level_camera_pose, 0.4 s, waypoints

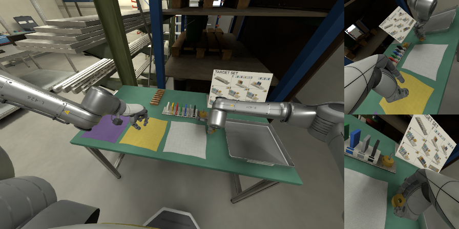R 247 581 455, 1 100 1, 54 -1 84, 30, tips 14 25 134, 26 71 135, 7 71 135, -11 46 60. L -149 433 366, 1 100 -1, -70 0 -71, 7, tips 16 -34 134, 17 -68 135, 7 -47 80, -11 -43 71. Base. Head 10 44. Camera 634, 0 70 72, 100 0 0
R562645364501600501554499584030t500500500i500500500m500500500r500500500 L463608342501600499430500429007t500500500i500500500m500500500r500500500 B500500500 E500500

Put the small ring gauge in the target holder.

R560634402501600501545498589016t500520495i499492498m499489496 L463608342501600499430500429006m500501499 E500501
